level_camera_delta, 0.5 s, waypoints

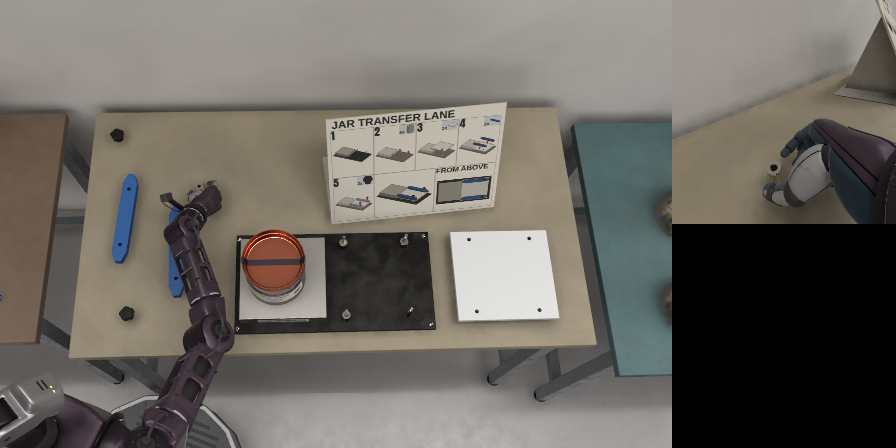R -302 1592 740, -37 70 61, 86 0 51, 23, tips 13 14 104, 13 64 105, 5 36 62, -8 34 56, -18 33 50. Base. Camera 1608, 2 93 38, 100 -3 0

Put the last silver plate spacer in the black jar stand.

R498504504500500500493t500505500i500495500r500500500l500500500 B500500500
